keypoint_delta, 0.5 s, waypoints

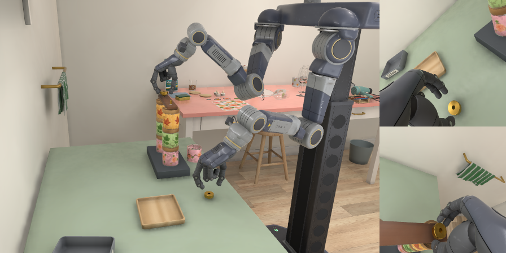R -86 267 1207, 0 100 0, -97 0 22, 33, tips 15 23 125, 24 71 125, 6 71 125, -9 40 58, -22 41 52. L 79 490 909, 0 100 0, 97 0 26, 41, tips 15 -19 124, 24 -75 125, 6 -75 125, -10 -41 66, -22 -39 60. Base. Camera 1344, 1 32 95, 100 -3 0

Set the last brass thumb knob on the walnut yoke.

R498500501485499556515499444t500499500i500500500m500500500r499500506l501499507 L499500500505501501496501499t500500500m500500500r500500500l500500500 B500500500
